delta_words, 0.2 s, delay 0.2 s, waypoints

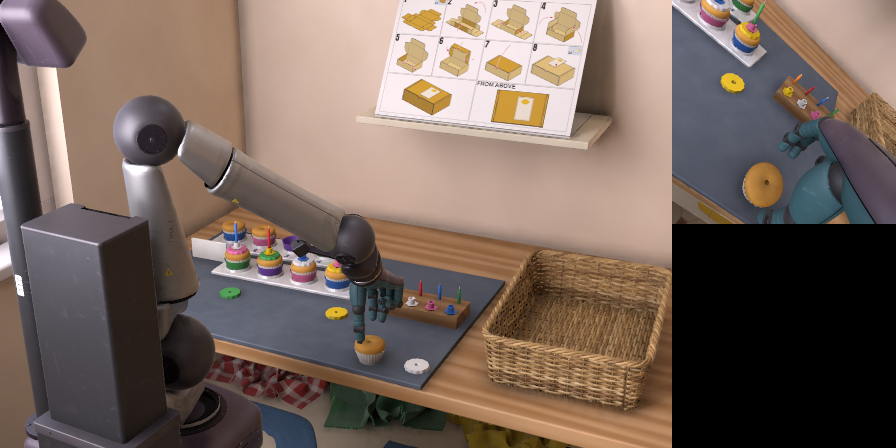R 45 749 1416, 0 100 0, 40 0 92, 66, tips 15 6 125, 24 87 126, 7 87 125, -10 40 66, -21 39 59. Camera 830, -1 37 93, 100 2 0

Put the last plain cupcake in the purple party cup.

R down 26 away 1 tipaway 0 open 1t500500500i500500500m500500500r500500500l500500499
